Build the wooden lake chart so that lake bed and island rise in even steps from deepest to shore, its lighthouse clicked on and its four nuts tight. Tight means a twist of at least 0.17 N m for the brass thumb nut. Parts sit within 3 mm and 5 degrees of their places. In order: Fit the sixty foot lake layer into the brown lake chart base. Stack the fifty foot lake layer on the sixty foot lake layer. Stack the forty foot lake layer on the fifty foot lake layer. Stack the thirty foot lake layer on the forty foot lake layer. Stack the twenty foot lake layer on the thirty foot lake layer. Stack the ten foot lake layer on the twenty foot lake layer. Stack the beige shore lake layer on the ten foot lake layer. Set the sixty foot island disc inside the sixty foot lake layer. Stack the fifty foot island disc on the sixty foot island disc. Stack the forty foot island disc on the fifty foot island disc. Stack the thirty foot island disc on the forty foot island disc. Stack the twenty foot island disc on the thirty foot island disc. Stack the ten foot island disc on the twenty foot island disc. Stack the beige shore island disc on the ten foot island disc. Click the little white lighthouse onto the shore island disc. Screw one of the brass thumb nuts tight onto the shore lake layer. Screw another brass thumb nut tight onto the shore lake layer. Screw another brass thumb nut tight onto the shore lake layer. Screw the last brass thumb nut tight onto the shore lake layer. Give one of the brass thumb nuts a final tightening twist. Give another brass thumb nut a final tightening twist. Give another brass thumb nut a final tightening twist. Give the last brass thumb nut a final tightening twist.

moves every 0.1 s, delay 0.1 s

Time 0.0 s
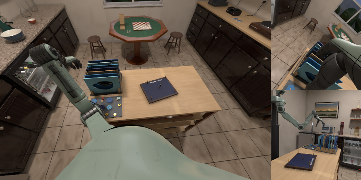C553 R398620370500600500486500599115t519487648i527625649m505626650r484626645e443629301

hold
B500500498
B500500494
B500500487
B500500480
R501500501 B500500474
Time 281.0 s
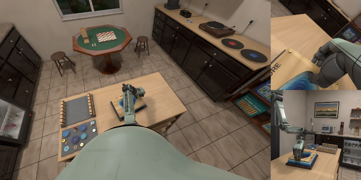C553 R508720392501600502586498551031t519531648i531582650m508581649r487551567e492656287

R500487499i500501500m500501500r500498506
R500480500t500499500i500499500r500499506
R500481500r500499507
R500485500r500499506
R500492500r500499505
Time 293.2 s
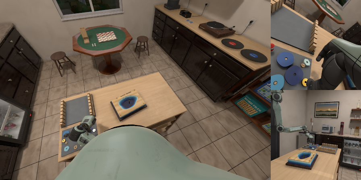C553 R405717317500600500489500599040t520515644i519597644m508552589r487549580e489666247

R493508494500490501500t500497499i500501497m500500501r500499501
R495511496500491501500t498494500
R496512497500492500500t500493501
R496512496500493500500
R496510496500494501500t501499500
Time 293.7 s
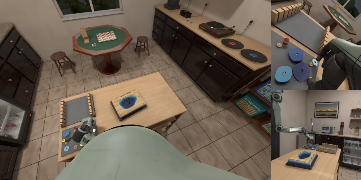C553 R402722314501600500469500595039t519516641i520597642m508552589r487548580e491666246

R498509497500495501500
R498506499500496500500
R499503499
R499501500
R500501500
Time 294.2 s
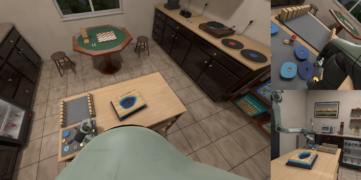C553 R400726313500600500461500592041t520515641i519597642m508552590r487548580e492666246

hold
hold
R498502499
R495505498
R493507498500499500500
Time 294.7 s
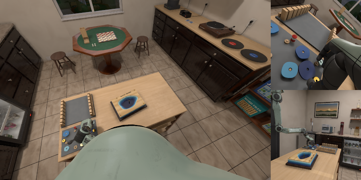C553 R400727313500600500461500592041t520515641i519597642m508552590r487548580e491666246

R492509497
R495510498
R498510499
R500508500
R500506500
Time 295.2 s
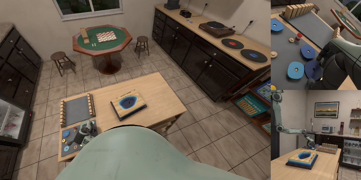C553 R397733312500600500460500592041t520515641i519597642m508552590r487548580e489666247

R500504500
R500504500
hold
hold
R501503500t501504494i501496494
R501502500t502506492i502495492
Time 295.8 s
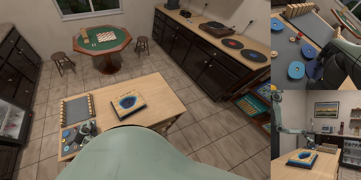C553 R397733312500600500460500592041t519515641i519597642m508552590r487548580e488666247

Rt501504495i500498498
Rt500503500i500497500m500500498r500501498
Rt500500498i500499498m501500500r500501500
Rt500501500i500498499r500500499
Rt500503499i500498499m500500497r500500497
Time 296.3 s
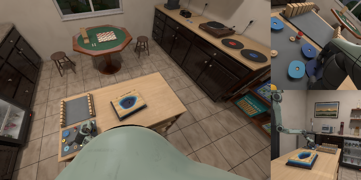C553 R397734312500600500460500592032t520521635i521591636m508552589r487549579e489666247

Rt500504499i500497499
Rm500500496r500500496
Rt501503499m500500496r500500497
R500499500m500500496r500500497
R500498500m500500496r500500497
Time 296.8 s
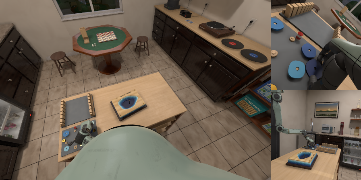C553 R397734312500600500460500592031t521521634i521591635m508553584r487549574e489666247

R500496500m500500496r500501497
R500494500
R500491500m500501497r500501498
R500490500
R500489500t500503499r500501498
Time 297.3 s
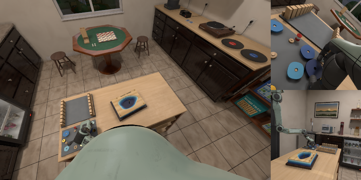C553 R397731312500600500460500592031t521521634i521591635m508553579r487550571e489666246

R500490500
R500493500
hold
R500499500
hold
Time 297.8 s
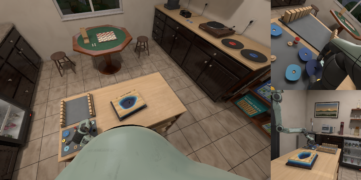C553 R397727312500600500460500592032t521521633i521591635m508554578r487551569e490666246

hold
R503500502500501500500
R507499505500503500500
R512498510500506500500
R518497514500508500500
R524496518500510500500
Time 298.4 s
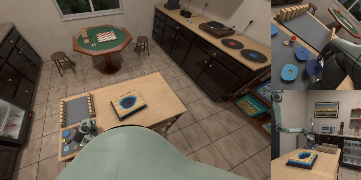C553 R400726314500600500465500594032t521521633i521591635m508554578r487551569e490666246

R530496522500513500500
R532496524500514500500
R532495526500515500500
R533495526500515499500
R533494525501515499500
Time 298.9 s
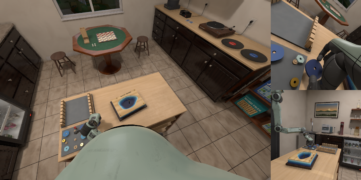C553 R416724326499600499488501599032t521521633i521591635m508554578r487551569e493666245

R533494525501515499500
R533494525501514499500
R532493526500514499500
R532493526500515500500
R532492525501515499500
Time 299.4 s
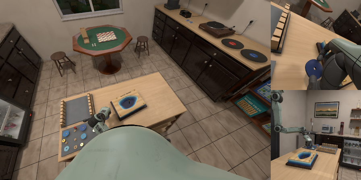C553 R434721340500600499516501599032t521521633i521591635m508554578r487551569e493666247

R533492525501515499500
R532492525500515499500
R532493525500514499500
R532494526501514499500
R533494526501515499500
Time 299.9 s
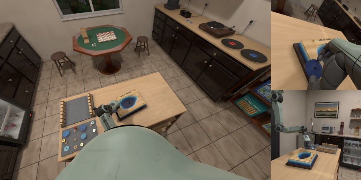C553 R452717353499600499543501590032t521521633i521591635m508554578r487551569e491665252

R533495525500515499500
R533497525500514499500
R532499526500514499500
R532500525500515499500
R530501523501514500500
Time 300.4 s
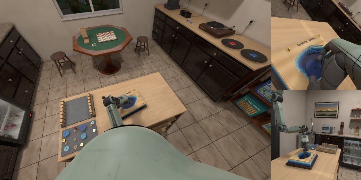C553 R471715367500600499566501575032t521521633i521591635m508554578r487551569e488663263

R526502520501512500500
R520502515500509499500
R514502511500506499500
R507502507
R503502502501501499500
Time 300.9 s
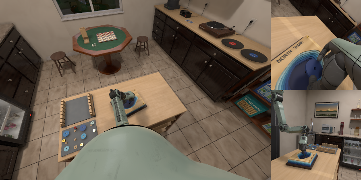C553 R484716378500600499580501560032t521521633i521591635m508554578r487551569e487661274

hold
R499500500500500500500
hold
R500500500
hold
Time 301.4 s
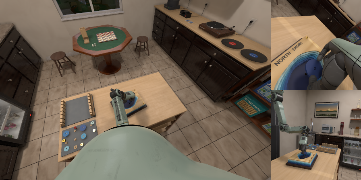C553 R485716378500600500580500560032t521521633i521591635m508554578r487551569e487661274

R500501500
R500502500
R500504500
R500505500
R500505500
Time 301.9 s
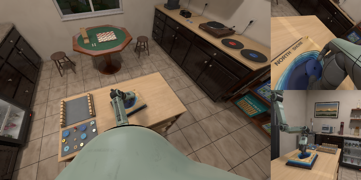C553 R485718378500600500580500560032t521521633i521591635m508554578r487551569e487661274

R500504500
R500504500
hold
hold
hold
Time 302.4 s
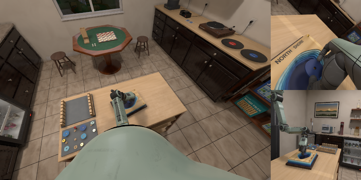C553 R485720378500600500580500560031t520521633i521590635m508554578r487551569e487661274

hold
R501503500
R501507500
R500511500i500498499
R500514500
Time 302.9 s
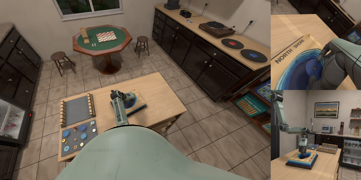C553 R485721378500600500580500560031t521521633i521590635m508554578r487551569e487661274

R500516500
R500516500
R500514500t500504499
R500511500
R500507500
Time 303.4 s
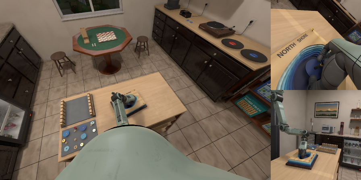C553 R485729378500600500580500560031t521521633i521590634m508554578r487551569e487660275

R500504500
hold
hold
Rt501504499
hold
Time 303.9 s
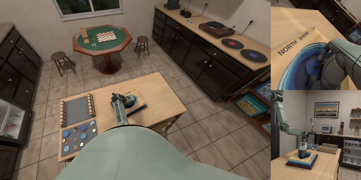C553 R485732378500600500580500560031t520521633i521590634m508554577r487551569e487660275

Rt500503499
R500500500500501500500t500501500i500499500
R500499501t500500501i500500501
R500498501t499499502i499501502
R500497500t498499503i499502503
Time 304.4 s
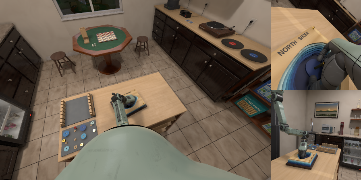C553 R485731378500600500581500559032t521521633i521590634m508554577r487551569e487660275

R500497500500499500500t499498503i499502503
R500495500t499496506i499503505
R500488500
R500479500t500499503m500499503r500499503
R500470500t500499501i500501501m500499507r500499506
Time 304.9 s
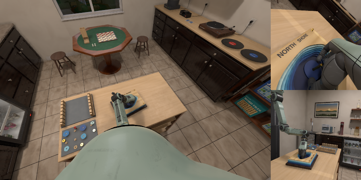C553 R485728378500600500580500560038t519517640i520595641m508554577r487551569e487660274

R500466500m500499508r500498507
R500473500t500499500i500501500m500500507r500499506
R500483500i500501500m500500505r500499505
R500492500
Rm500500502
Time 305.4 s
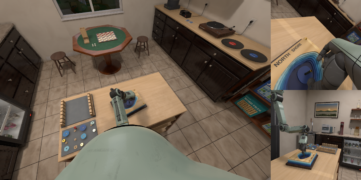C553 R485713378500600500580500560039t519516641i520596642m508552588r487548578e487661274

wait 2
Rt500499500i500502501m500500501
Rt501493505i502509506m499501514
Rt502484507i504519508m498512537
Rt499478507i506522506m499546555
Rt499480503i509518502m501569544
